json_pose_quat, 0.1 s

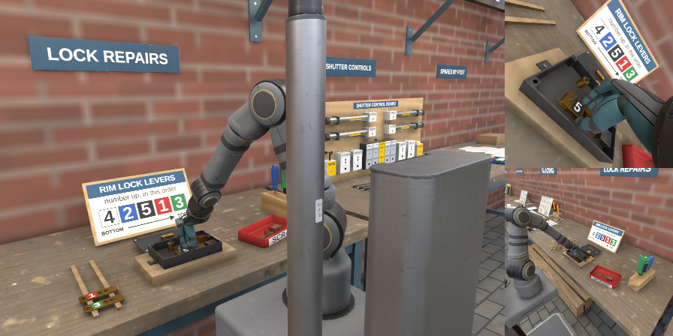R 464 98 937, 2 -5 -100, 100 1 2, 27, tips 12 19 105, 20 59 105, 6 59 105. Base. Camera -392 490 1352, 79 -58 -20, -59 -81 -3
{"arm": {"position": [0.464, 0.098, 0.937], "rotation": [0.024, 0.704, 0.710, -0.012], "gripper": 0.027, "thumb": [0.012, 0.019, 0.105], "index": [0.020, 0.059, 0.105], "middle": [0.006, 0.059, 0.105]}, "base": [0.000, 0.000, 0.000]}

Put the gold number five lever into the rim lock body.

{"arm": {"position": [0.464, 0.098, 0.936], "gripper": 0.029, "index": [0.020, 0.061, 0.105], "middle": [0.006, 0.060, 0.105]}}
